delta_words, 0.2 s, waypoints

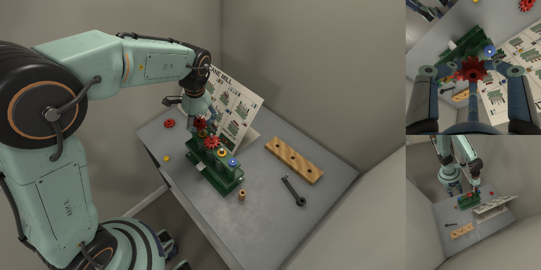R -56 557 447, -2 100 3, 43 -1 90, 45, tips 0 -31 145, 26 15 145, -27 15 145. Base. Camera 1659, -6 82 58, 100 7 0

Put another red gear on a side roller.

R right 5 down 16 near 2 tipnear 1 ccw 3 close 15t500511496i485491494m514491494 B500500500
